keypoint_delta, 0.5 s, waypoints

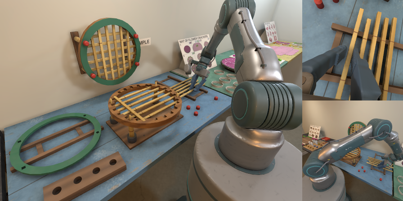R 270 490 904, -37 86 -34, -67 1 74, 18. Base. Camera 516, 0 54 84, 100 0 0

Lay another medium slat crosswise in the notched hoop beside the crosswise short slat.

R500499500489501513512501487 B500500500
